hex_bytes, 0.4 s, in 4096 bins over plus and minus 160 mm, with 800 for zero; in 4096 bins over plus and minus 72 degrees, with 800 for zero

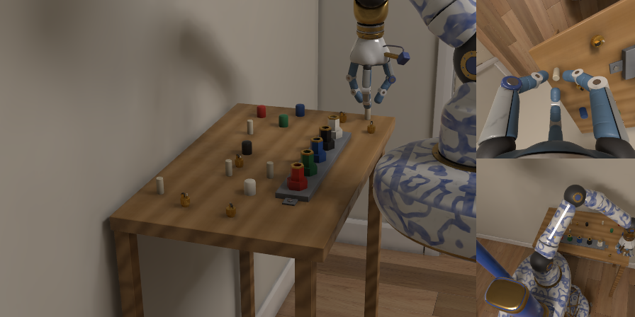R 279 575 1717, 2 100 5, -97 3 -24, 28, tips 0 -22 147, 19 11 147, -19 11 147. Base. Camera 625, -1 38 92, 100 3 0

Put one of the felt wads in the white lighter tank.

80580B89F800800800F358008397F17C87DF7E68367DE7E6800800800
